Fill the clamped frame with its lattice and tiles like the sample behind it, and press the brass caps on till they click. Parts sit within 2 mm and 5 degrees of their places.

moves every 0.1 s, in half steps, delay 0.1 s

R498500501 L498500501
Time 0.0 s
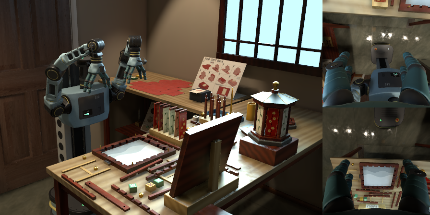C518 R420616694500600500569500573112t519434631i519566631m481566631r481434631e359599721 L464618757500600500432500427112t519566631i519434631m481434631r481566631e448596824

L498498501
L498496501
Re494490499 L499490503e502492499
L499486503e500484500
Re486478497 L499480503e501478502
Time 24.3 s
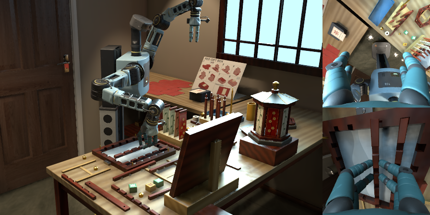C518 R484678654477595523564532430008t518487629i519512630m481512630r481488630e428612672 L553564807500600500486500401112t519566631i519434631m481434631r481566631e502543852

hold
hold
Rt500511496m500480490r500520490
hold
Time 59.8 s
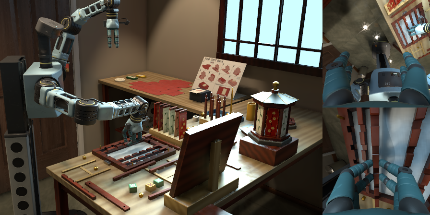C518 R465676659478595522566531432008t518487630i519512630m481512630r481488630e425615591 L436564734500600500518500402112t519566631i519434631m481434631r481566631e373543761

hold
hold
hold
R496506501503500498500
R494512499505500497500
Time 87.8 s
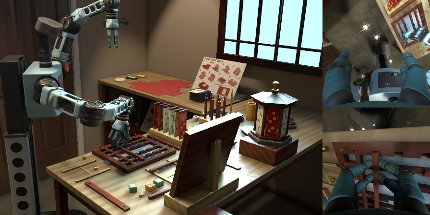C518 R449682660487598486572519567008t519486630i519511629m481511629r481487630e427619596 L436564734500600500518500402112t519566631i519434631m481434631r481566631e373542762

R492508495522500476500
R493510497513500487500t500510496i500484492m500484492r500519491
R496508498t500503499i500494498m500494498r500507498
R497506499t500499500i500501500m500501500r500499500
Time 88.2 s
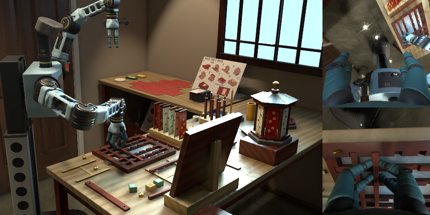C518 R448683660500600498573502568008t519487629i519511629m481511629r481487630e423619589 L436564734500600500518500402112t519566631i519434631m481434631r481566631e373542762

R497502499502500499500t500497500i500503500m500503500r500497500
hold
hold
hold
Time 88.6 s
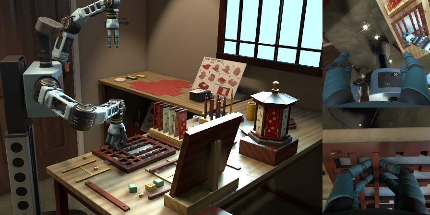C518 R448684659500600499573500569014t519484630i519514630m481514630r481484630e422619589 L436564734500600500518500402112t519566631i519434631m481434631r481566631e373542762

hold
Rt500498500i500502500m500502500r500498500
Rt500497500i500504500m500504500r500496500
Rt500497501i500506501m500505501r500496501
Rt500497501m500505501r500496501
Ri500504501
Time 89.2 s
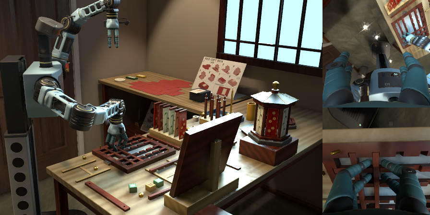C518 R448684659500600499573500568022t519480630i519519630m481519630r481481630e422619588 L436564734500600500518500402112t519566631i519434631m481434631r481566631e373542762

hold
hold
R498494501t500499500r500499500
R498486501
R498470501
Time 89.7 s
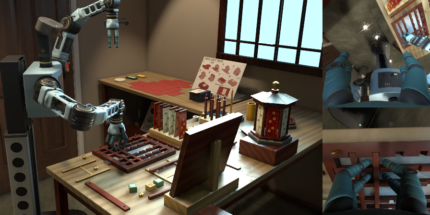C518 R448684659500600499573500568027t519478631i519521631m481521630r481478631e422619588 L436564734500600500518500402112t519566631i519434631m481434631r481566631e373542762

R497456499
R494440487
R491432472
R485444448
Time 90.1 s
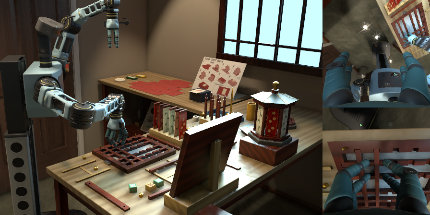C518 R448676658500600500573500568027t519478631i519521631m481521630r481478631e421617587 L436564734500600500518500402112t519566631i519434631m481434631r481566631e373542762

R480464432
R479484428
R482492435
R487498454
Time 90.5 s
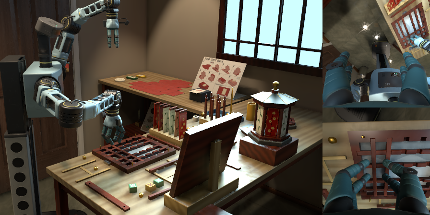C518 R445670647501600500573500568027t519478631i519521631m481521630r481478631e413613579 L436564734500600500518500402112t519566631i519434631m481434631r481566631e373542762

R491498472
R495500489
hold
hold
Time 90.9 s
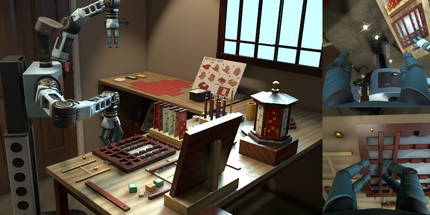C518 R444670642500600500573500568027t519478631i519521631m481521630r481478631e407611575 L436564734500600500518500402112t519566631i519434631m481434631r481566631e373542762

hold
B501500501
B506502510
R498498501 B515507527
B525511544
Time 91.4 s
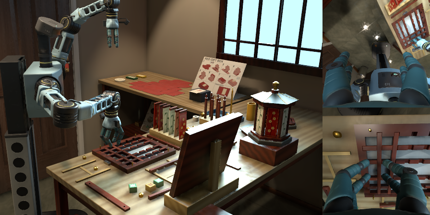C518 R446670644501600500571500570027t519478631i519521631m481521630r481478631e409612576 L436563736500600500520500402112t519566631i519434631m481434631r481566631e373542762

B533514557
B536516562
B534516561
B529514552
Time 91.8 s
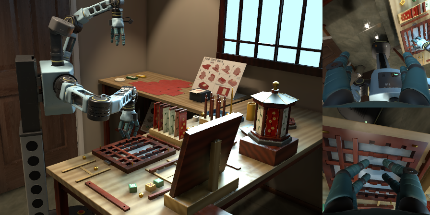C518 R465670672500600499559501581027t519478631i519521631m481521630r481478631e437612596 L441564762499600500536500407112t519566631i519434631m481434631r481566631e372542774

B521509538
B511504519
hold
hold
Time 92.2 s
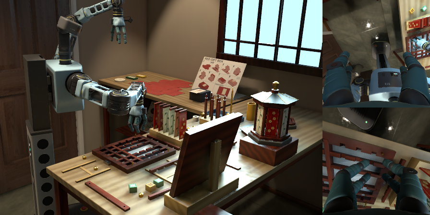C518 R472669689500600499551501586027t519478631i519521631m481521630r481478631e456611613 L439564776500600500545500411112t519566631i519434631m481434631r481566631e370542783

hold
hold
hold
hold
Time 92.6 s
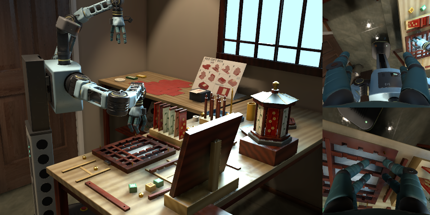C518 R472670687500600500551500586027t519478631i519521631m481521630r481478631e456611613 L439564774500600500544500410112t519566631i519434631m481434631r481566631e371542783

hold
hold
R503498493500504500500r500501500
R510498486500508500500t500505499i500492498m500493498r500509498
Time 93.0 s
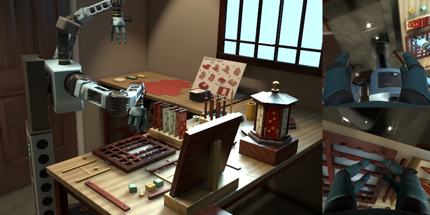C518 R472670687500600500551500586027t519478631i519521631m481521630r481478631e456611613 L439564774500600500544500410112t519566631i519434631m481434631r481566631e371542783

R525498469500520500500t500502500i500498500m500498500r500502500
R540498448499534498500t500506499i500491498m500491498r500509497
R557498427499554498500t500498501i500502501m500502501r500499501
R567498413499570498500t500499501r500497501
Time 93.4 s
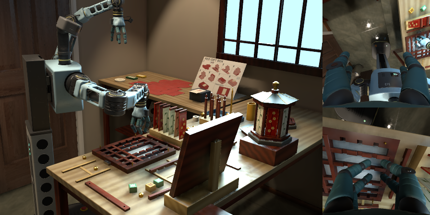C518 R478670681500600499563500578017t519482630i519515630m481516629r481485630e453611610 L439564774500600500544500410112t519566631i519434631m481434631r481566631e371542783

R572498405499582498500
R573498404499590498500m500502501
R573498407497592499500
R571498408497594499500
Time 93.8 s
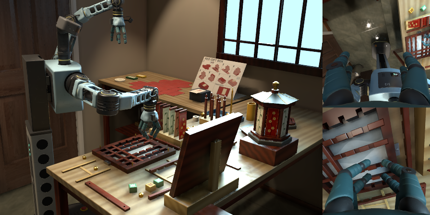C518 R490669665500600499592500539022t519480631i519519631m481519631r481481631e446608604 L439564774500600500544500410112t519566631i519434631m481434631r481566631e371542783

R570498409497594499500 L497500502
R571498408496594498500
R573498407496592498500
R575498406496590498500
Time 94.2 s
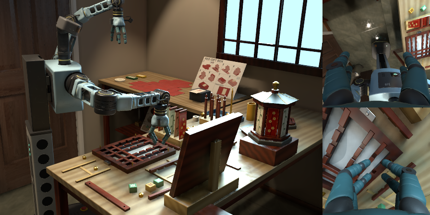C518 R503669649499600498599501483023t519480631i519519631m481520631r481480631e444607602 L439564774500600500544500410112t519566631i519434631m481434631r481566631e371542783

R575500406497584499500
R571504411497574499500
R555514431497554499500
R536520453497536499500
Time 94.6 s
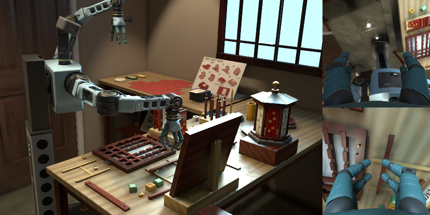C518 R516670632497600498579501439023t519480631i519519631m481520631r481480631e446608604 L439564774500600500544500410112t519566631i519434631m481434631r481566631e371542783

R518520476499520498500
R506516491
hold
hold
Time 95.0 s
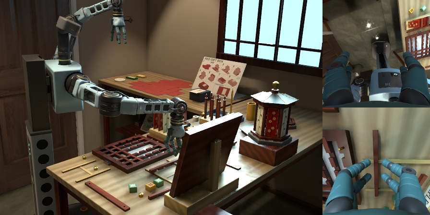C518 R520674627497600498571501429023t519480631i519519631m481520631r481480631e448610606 L439564774500600500544500410112t519566631i519434631m481434631r481566631e370542783

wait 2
R498498501
R498500501
R497510502
R496524501
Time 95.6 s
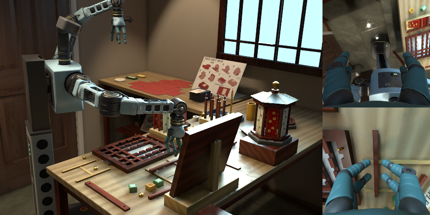C518 R520674628497600498571500429023t519480631i519519631m481520631r481480631e448610606 L439564774500600500544500410112t519566631i519434631m481434631r481566631e371542783

R494542502
R494552502498500501500
R497546502
R498532501t500501500m500499500r500501500
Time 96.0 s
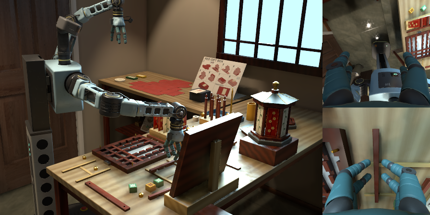C518 R520680628497600498571501429023t519480631i519519631m481520631r481480631e449611607 L439564774500600500544500410112t519566631i519434631m481434631r481566631e371542783

R498516501t500505498i500494498m500493498r500507498
R496508501t500503500i500497500m500497500r500503500
Rt500505499i500492498m500492498r500508498
Rt500500501i500500501m500501501r500499501
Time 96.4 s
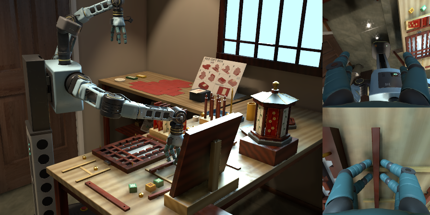C518 R520685628497600497571500429016t519484630i519516630m481516630r481484630e450612607 L439564774500600500544500410112t519566631i519434631m481434631r481566631e371542783

R498498501
Rm500501501r500499501
Rt500506498i500492497m500491497r500509497
Rt500512495i500482493m500481492r500519492
Rt500502501i500500501m500501501r500499501
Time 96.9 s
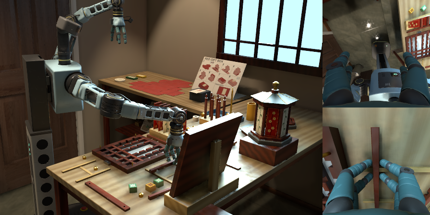C518 R520685628497600497571500429013t519485631i519514630m481514631r481486631e450612607 L439564774500600500544500410112t519566631i519434631m481434631r481566631e371542783

Rt500503499i500495498m500494498r500506498
Rt500509496i500486494m500485493r500515493
Rt500514493i500478489m500477489r500522489
hold
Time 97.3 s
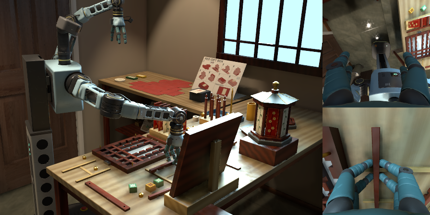C518 R520685628497600497571500429009t519487630i519513630m481513630r481487630e450612607 L439564774500600500544500410112t519566631i519434631m481434631r481566631e371542783

hold
R498490501m500479490
R497480502500498500500t500512495
R495460503500494500500
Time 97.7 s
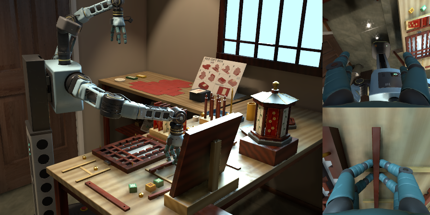C518 R520685628497600497571500429008t519488630i519512630m481512630r481488630e450612607 L439564774500600500544500410112t519566631i519434631m481434631r481566631e371542783

R490444507503486501500
R469432522505470504500
R445430543507450507500
R425444564508432512500
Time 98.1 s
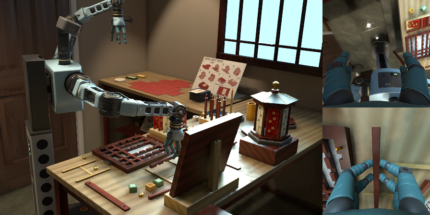C518 R518677629496600498576502435008t519488630i519512630m481512630r481488630e448610606 L439564774500600500544500410112t519566631i519434631m481434631r481566631e371542783

R412464574508422516500
R408482579508414519500
R408492579506412520500
R407496580503410522500
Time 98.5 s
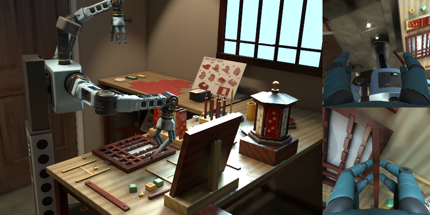C518 R504669641489599499596510474008t519488630i519512630m481512630r481488630e444608603 L439564774500600500544500410112t519566631i519434631m481434631r481566631e371542783

R407500580500410522500
R403502582497412521500e529508519
R404504584496414519500e537510528
R407514580495422518500
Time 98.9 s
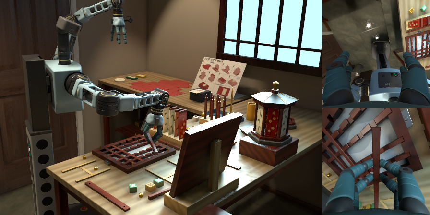C518 R489669654480598491594522526008t519488630i519512630m481512630r481488630e446609605 L439564774500600500544500410112t519566631i519434631m481434631r481566631e371542783

R417526571495434515500
R439536552496452512500
R463540531497470507500
R483534514498484504500
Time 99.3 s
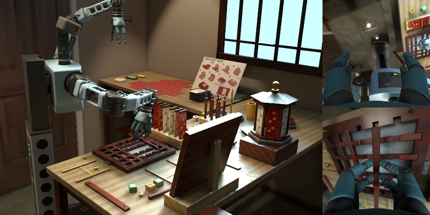C518 R475673667478595479574531560008t519488630i519512630m481512630r481488630e453612610 L439564774500600500544500410112t519566631i519434631m481434631r481566631e371542783

R493522504
hold
hold
hold
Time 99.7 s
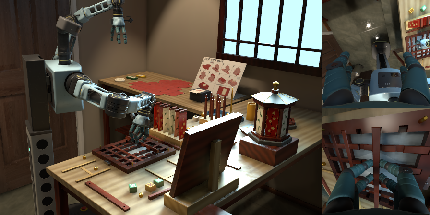C518 R473678668477595476568533565008t519488630i519512630m481512630r481488630e454613612 L439564774500600500544500410112t519566631i519434631m481434631r481566631e371542783

hold
R496506501499500498500
R494514499496500498500
R494514499495500496500
R496510501
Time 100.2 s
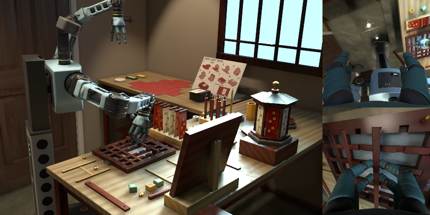C518 R473679668478594476569533565008t519488630i519512630m481512630r481488630e455614612 L439564774500600500544500410112t519566631i519434631m481434631r481566631e371542783

R494504506
R491504508501500502500
R493504507505500504500
R497504502506500506500
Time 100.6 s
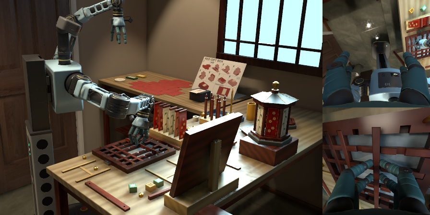C518 R472681668479594475569533564008t519488630i519512630m481512630r481488630e455615613 L439564774500600500544500410112t519566631i519434631m481434631r481566631e371542783

R497504502
R498502504504500502500
R499502506503500498500
R502502506507498493500
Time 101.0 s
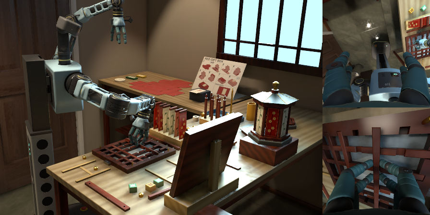C518 R472681669476594477568533565008t519488630i519512630m481512630r481488630e455615613 L439564774500600500544500410112t519566631i519434631m481434631r481566631e371542783

R499502503515498483500
R494502499524500475500
R492504495530500469500
R491508494531500468500
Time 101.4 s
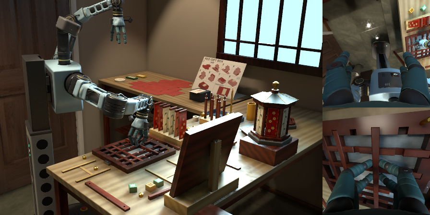C518 R472682669484597484570522568008t519487630i519511630m481511630r481487630e451613609 L439564774500600500544500410112t519566631i519434631m481434631r481566631e371542783

R492508495523500477500
R493508497513500487500t500509496i500485493m500485493r500517493
R494506499t500503499i500495498m500495498r500506498
R496506501t500499500i500501500m500501500r500499500
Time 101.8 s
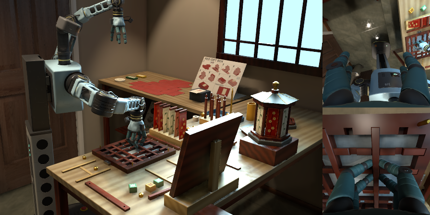C518 R472684668499600499572502570008t519487630i519512630m481511630r481487630e442609602 L439564774500600500545500410112t519566631i519434631m481434631r481566631e371542783

Rt500497500i500503500m500503500r500497500
Rt500496500i500504500m500504500r500496500
hold
hold
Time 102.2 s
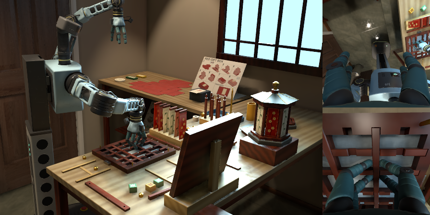C518 R471684668500600499572501570015t519484630i519515630m481515631r481484631e442609601 L439564774500600500544500410112t519566631i519434631m481434631r481566631e371542783

hold
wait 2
R497492499
R498482501500498500500t500495500i500506500m500507500r500494500
R498460501500494500500t500482501i500519501m500519501r500481501
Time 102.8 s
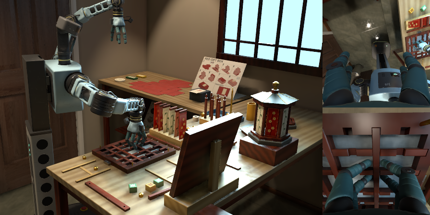C518 R471684668500600499572501570018t519482630i519517630m481517631r481482631e442609601 L439564774500600500544500410112t519566631i519434631m481434631r481566631e371542783

R501442504497486502500t500471501i500530501m500530501r500470501
R505430523493466507500t500472500i500530500m500530500r500471500
R511430543488446510500
R518444567483430511500t500492499
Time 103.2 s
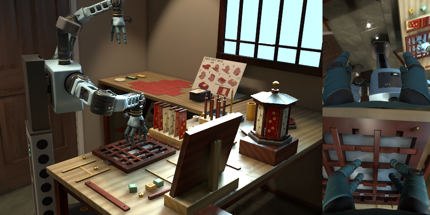C518 R472676669499600498566503575071t519455632i519542632m481543632r481457632e442608601 L439564774500600500544500410112t519566631i519434631m481434631r481566631e371542783

R522462581479420509500t500497500e601526596
R524480592477416508500i500502500
R524492592476416504500
R522500588477424501500
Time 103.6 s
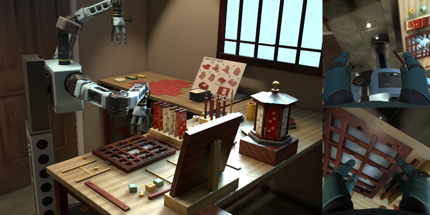C518 R476668681496599485526516595089t519447631i519553631m481553631r481448631e458612616 L440564774500600500544500410112t519566631i519434631m481434631r481566631e371542783

R520506582482434498500
R515514567486448497500
R509522547492464498500
R505522526496480498500
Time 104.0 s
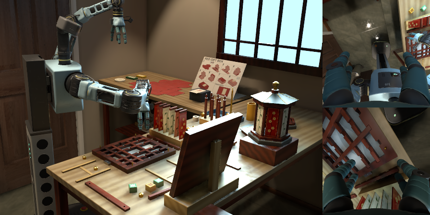C518 R480669695504596472485528595090t519447631i519553631m481553631r481447631e469616634 L439564774500600500544500410112t519566631i519434631m481434631r481566631e371542783

R501516509
hold
R497502499
R497500499500500500500
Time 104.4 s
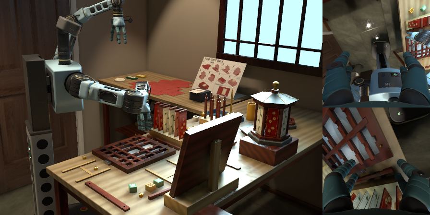C518 R481672698507595471477530593090t519447631i519553631m481553631r481447631e470617638 L439564774500600500544500410112t519566631i519434631m481434631r481566631e370542783

hold
hold
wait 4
R497510499
R499522498
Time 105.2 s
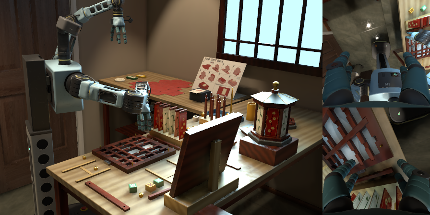C518 R481672698507595471477530593090t519447631i519553631m481553631r481447631e470617638 L439564774500600500544500410112t519566631i519434631m481434631r481566631e371542783

R499538498
R499546498
R497540499
R499528498
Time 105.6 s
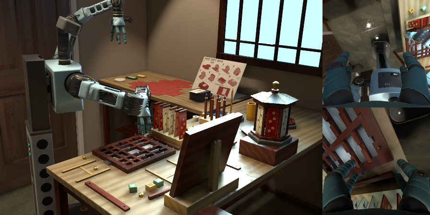C518 R481679698507595471477530593090t519447631i519553631m481553631r481447631e469619638 L439564774500600500544500410112t519566631i519434631m481434631r481566631e371542783

R503514493
R508506487
R519500478
R528498470e495486477
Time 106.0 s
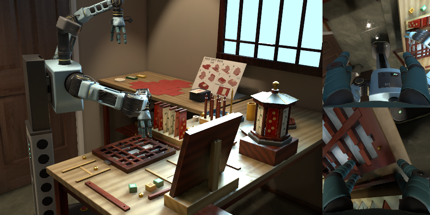C518 R482682697507595471477530593090t519447631i519553631m481553631r481447631e469620638 L439564774500600500544500410112t519566631i519434631m481434631r481566631e371542783

R535498463
R538498459
R539498458
R539498458499500498500
